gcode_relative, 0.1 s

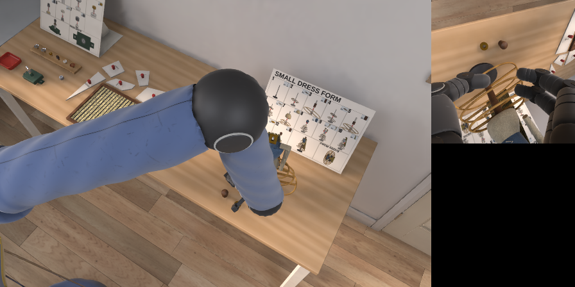R 139 -892 949, 48 -2 -87, 80 41 44, 40, tips 0 -32 158, 15 30 160, -15 31 160. Base. Camera -327 -639 2087, 50 -17 -85, -32 -95 0

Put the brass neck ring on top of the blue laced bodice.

G91 G1 X1.2 Y1.1 Z-12.8 A-1.9 B2.9 C2.5 S40.6
